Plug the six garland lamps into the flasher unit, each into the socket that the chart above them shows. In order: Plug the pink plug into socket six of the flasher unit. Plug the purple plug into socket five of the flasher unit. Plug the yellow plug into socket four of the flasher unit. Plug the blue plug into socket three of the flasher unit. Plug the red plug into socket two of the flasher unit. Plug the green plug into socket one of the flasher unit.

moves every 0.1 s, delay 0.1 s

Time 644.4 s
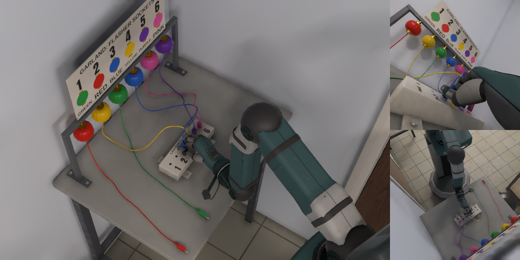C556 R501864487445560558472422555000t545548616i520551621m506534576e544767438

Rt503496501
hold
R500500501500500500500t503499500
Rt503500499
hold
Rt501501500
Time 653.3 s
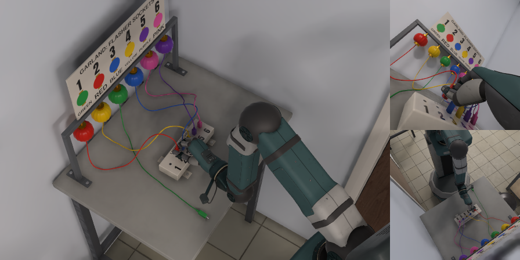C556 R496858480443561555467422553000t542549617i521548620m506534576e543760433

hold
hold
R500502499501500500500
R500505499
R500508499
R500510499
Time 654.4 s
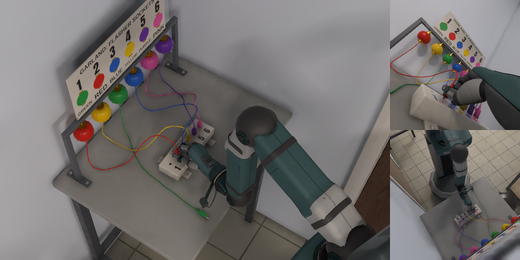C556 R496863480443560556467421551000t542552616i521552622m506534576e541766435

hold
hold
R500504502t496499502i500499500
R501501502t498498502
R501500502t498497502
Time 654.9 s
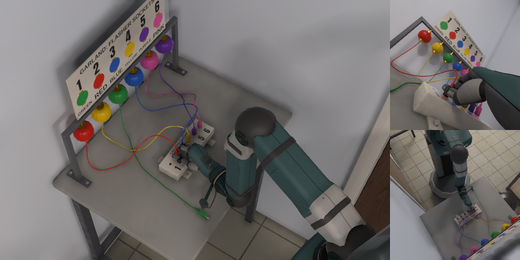C556 R496865480443561556467421552000t543553616i521554622m506534576e540767436

hold
Rt495499501
R500502501500500500500t494500501
hold
Rt502496501
hold
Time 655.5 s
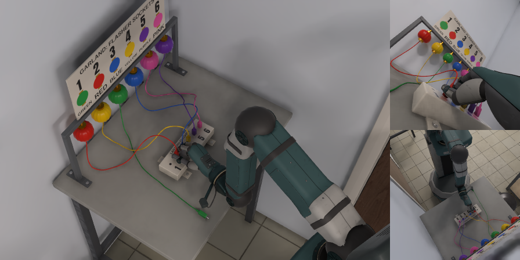C556 R496864480443561556467421552000t544551616i521553622m506534576e541767436

hold
Rt501496502
Rt502497501
Rt503498500
Rt503499500
Rt503500500
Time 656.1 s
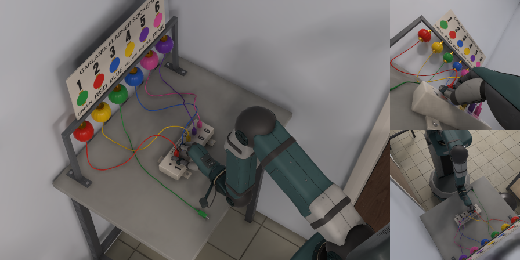C556 R497865480444561556467421552000t548546618i521553622m506534576e541767436

Rt503500499
hold
Rt502500499
Rt503500499
hold
R501500499t511502495
R506499494t511502495
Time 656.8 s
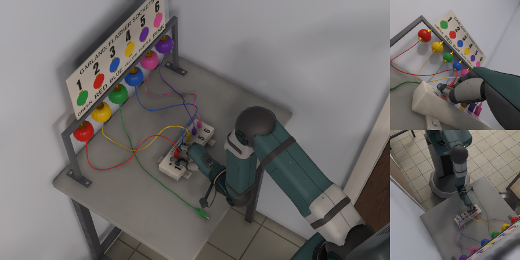C556 R497865480444561556467421552000t554546616i521553622m506534576e541767436

R511497489499500499500t510502495
R514493484496500496500t505501497i500499500
R515489482491500491500t501500500
R514485480486499486500t497499502
R512483477482498483500t495499503
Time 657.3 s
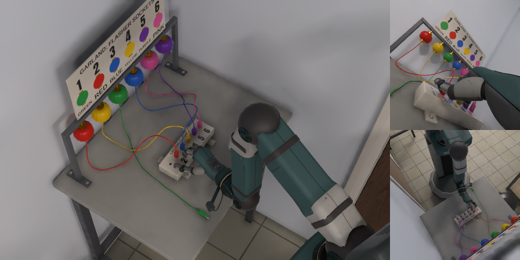C556 R503862473450570550460430559000t566547611i521553623m506534576e545754431

R510483474480498481500t495499503
R509484472479497480500
R507486470479496480500
R505490468480495480500
R504495468480494479500
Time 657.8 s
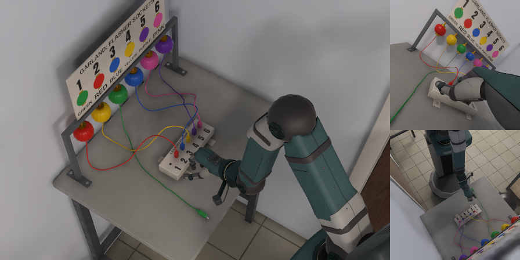C556 R508856459473594522441466573000t560546614i521553623m506534576e556730415

R503499469480494479500
R502504472480494479500
R500509475481495479500
R498511482484496482500
R497511489488497486500
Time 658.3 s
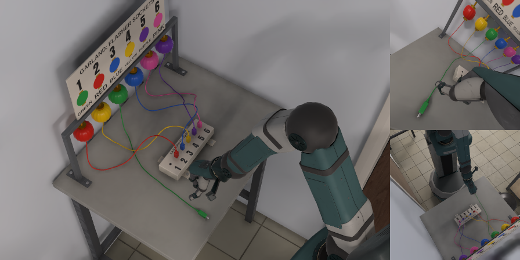C556 R512857443509599487430516570000t560546614i521553623m506534576e560723404

R498509495491498490500
R499507498494499493500
R499504500
R499501500499500499500
hold
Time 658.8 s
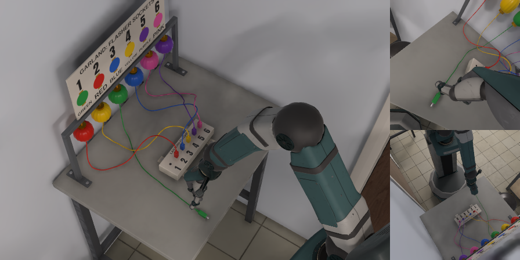C556 R512860439526593473433537564000t560546614i521553623m506534576e556726407

hold
Rt496500502i499492497
Rt500501500
hold
Rt500500499
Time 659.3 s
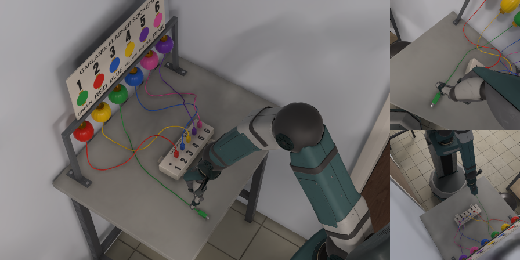C556 R512860439526593473433538564000t558546615i520546620m506534576e555726407

Rt500499500
Rt500499500
Rt500501500
Rt500501500
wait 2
R504508498497500496500t500499500
R507516495493500492500
R507521495490501489500
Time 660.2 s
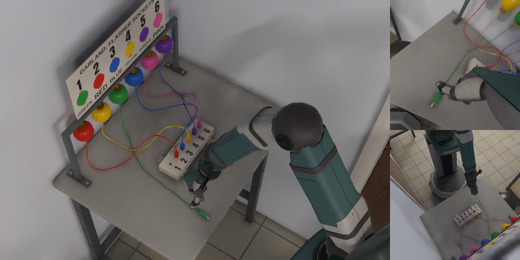C556 R512861439528592472433540563000t559547614i520545620m506534576e555727408

R505522496489501488500
R503519498492500490500
R501515499495500494500t500501500
R501511500
R501508500
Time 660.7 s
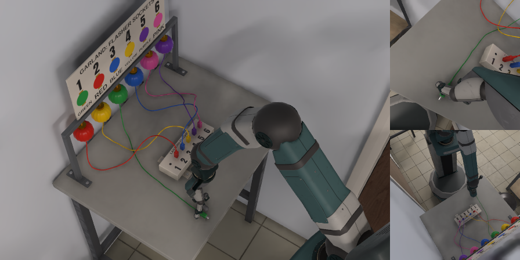C556 R515871437543580458443560556000t559546614i520545620m506534576e547736415

R500504500500500500500
hold
Rt500499500
hold
Rt488503503
Rt481505503
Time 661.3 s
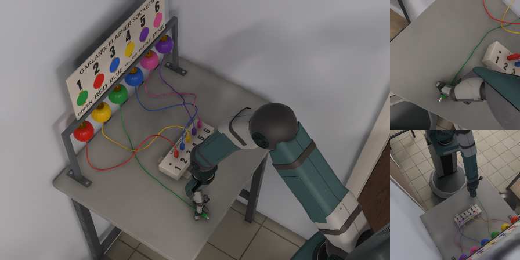C556 R515873436543580458443560556000t559546614i520545619m506534576e546738416

Rt481505503
Rt481504502
Rt481504501
Rt481503501i501500500
Rt481503501i501499499
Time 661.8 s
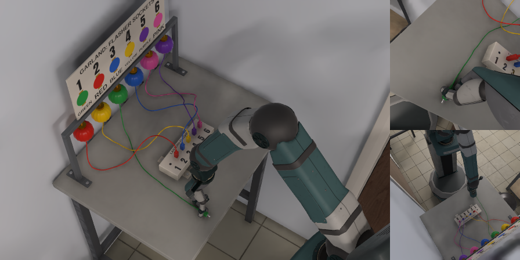C556 R515873437543580458443560556000t542547619i520546620m506534576e546738416

Rt482506500
Rt483511497i500497498
Rt483516495
Rt484520492i500496498
hold
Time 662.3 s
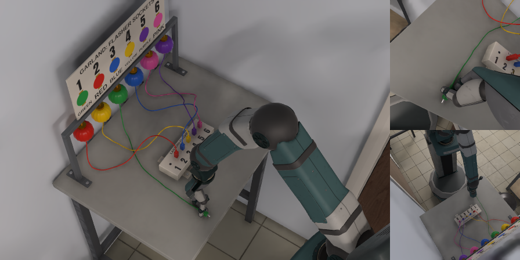C556 R515873437543580458443560556000t542548618i521546620m506534576e546738416

hold
R500494501
R499484503501500501500
R499475506505501506500
R498470509510502512500
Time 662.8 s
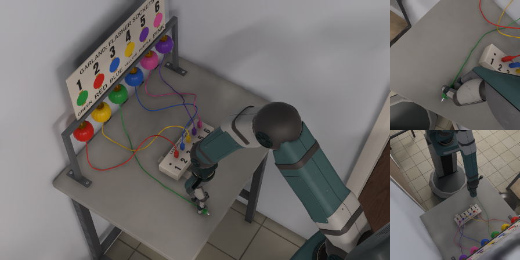C556 R515867438540583460441556558000t543550617i521548621m506534576e549733413

R495467515515503517500
R493467520518504520500
R491471524519504521500
R489476526520504522500
R488482528520504522500
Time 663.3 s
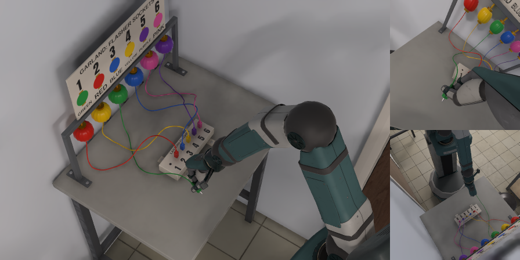C556 R510853448510598485433518572000t543550617i521548621m506534576e561723405

R487488529520504521500
R485495527520503521500
R484500526521502522500
R485505523522502522500
R486509520521501522500
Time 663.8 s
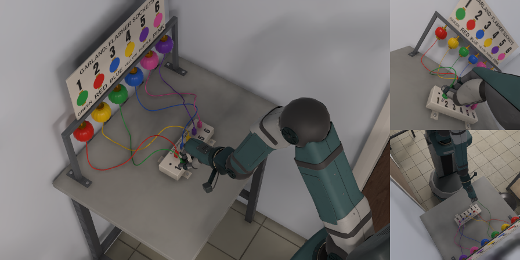C556 R500849465468591525442460571000t543550617i521549621m506534576e556729413

R487514516521501521500
R488517513521500521500
R490519509518500518500
R492518506513500514500
R493517505508500508500
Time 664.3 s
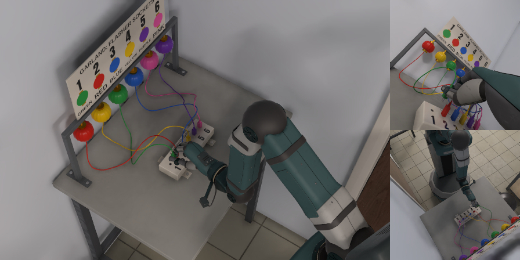C556 R494854472444566549460426554000t543550617i521549621m506534576e543750427

R493516505
R495510503
hold
hold
hold
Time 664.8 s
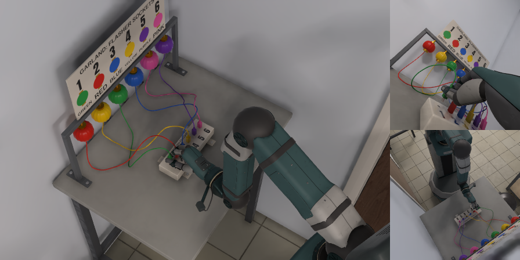C556 R491859473440561552464421550000t543550617i521549621m506534576e539761431

R500503500500500500500
R501505499
R501507499
R500508500
R500508500
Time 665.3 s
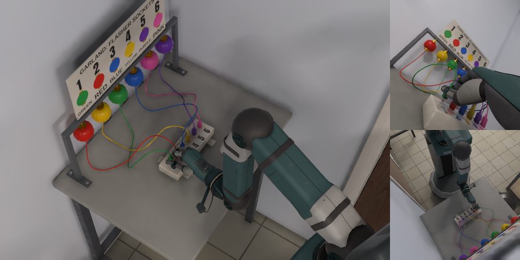C556 R492861473440561552464421550000t543550617i521549621m506534576e538763431

R500508500
R500509500
R499510500
R499512501
R499513501
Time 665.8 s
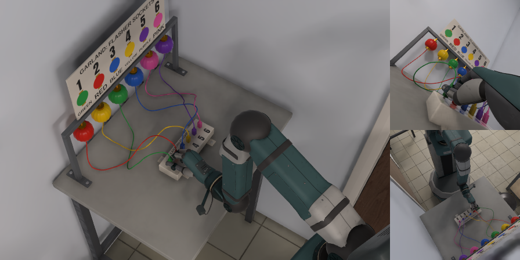C556 R492864473440560553465421550000t543552616i522551622m506534576e537766432

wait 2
R499507501
hold
R499506501t496498502i499498500
R500503502t498499501i500499500
R501500503
R501499503t497499501
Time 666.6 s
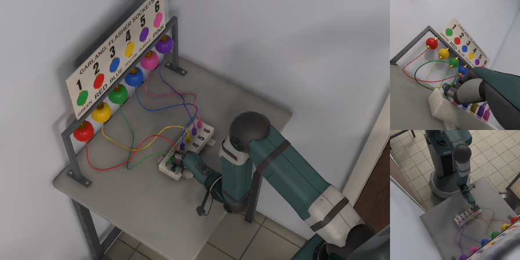C556 R492865473440560552465421550000t544554615i521553623m506534576e537768433

Rt495499502
R500500501t494499502
R500500501500500500500
hold
Rt502496502
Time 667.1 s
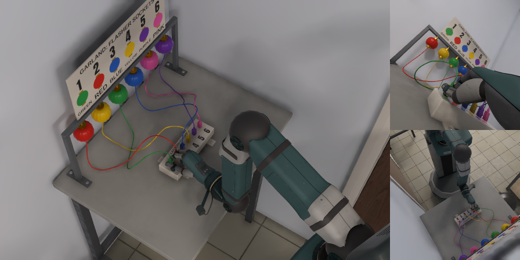C556 R492865474440561552464421551000t545553615i522552622m506534576e537767433

hold
hold
R500500500t502496501
Rt503496501
Rt503496501
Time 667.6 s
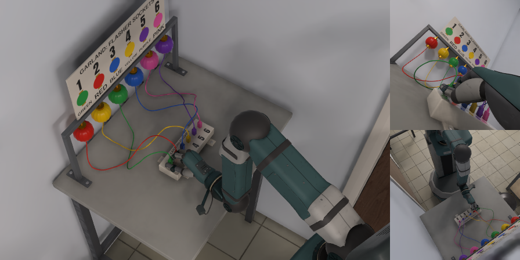C556 R492865474441561552464421551000t548549617i522552622m506534576e537767433

Rt503496501
Rt503497500
Rt503498500
Rt503499499
Rt503499499
